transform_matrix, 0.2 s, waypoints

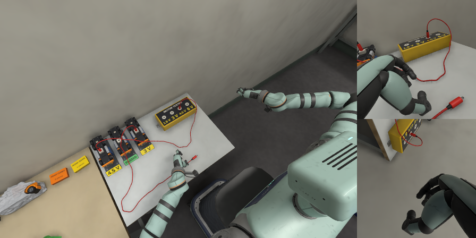R 500 -359 1000, 76 -48 -43, 55 84 3, 17, tips 14 19 90, 14 60 92, 5 37 63. L 408 117 858, 7 -57 -82, -99 5 -12, 17, tips 14 -19 90, 14 -60 91, 5 -36 63. Base. Camera 229 294 1744, 38 -29 -88, -58 -81 1
right matrix: -0.349 0.546 0.762 0.500 0.260 0.837 -0.481 -0.359 -0.900 0.030 -0.434 1.000; gripper: 0.017; thumb: 0.014 0.019 0.090; index: 0.014 0.060 0.092; middle: 0.005 0.037 0.063
left matrix: -0.110 -0.992 0.067 0.408 -0.817 0.052 -0.574 0.117 0.566 -0.118 -0.816 0.858; gripper: 0.017; thumb: 0.014 -0.019 0.090; index: 0.014 -0.060 0.091; middle: 0.005 -0.036 0.063
base: 0.000 0.000 0.000

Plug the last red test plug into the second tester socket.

right matrix: -0.349 0.546 0.762 0.500 0.261 0.837 -0.481 -0.359 -0.900 0.031 -0.435 1.000; thumb: 0.014 0.018 0.090
left matrix: -0.030 -0.999 0.036 0.398 -0.740 -0.002 -0.673 0.110 0.672 -0.047 -0.739 0.845
